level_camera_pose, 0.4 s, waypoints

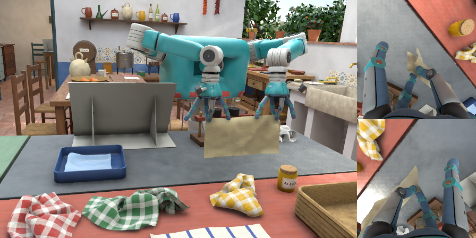R 117 274 1033, 1 100 -5, -24 5 97, 0, tips 0 -7 125, 80 0 120, 0 6 126, -75 0 122. L 371 272 1090, 2 99 -15, 24 -15 -96, 0, tips 0 7 125, 75 0 122, 0 -5 127, -75 0 122. Base. Camera 452, 1 26 96, 100 -4 0
R529568508501600495476505597000t500500500i500500500m500500500r500500500 L593568523502599485524485404000t500500500i500500500m500500500r500500500 B500500500

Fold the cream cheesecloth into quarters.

R531566500501600492476508597000t500532472i504500497m500456454 L595565514502598480524480405000t500466471m500546454
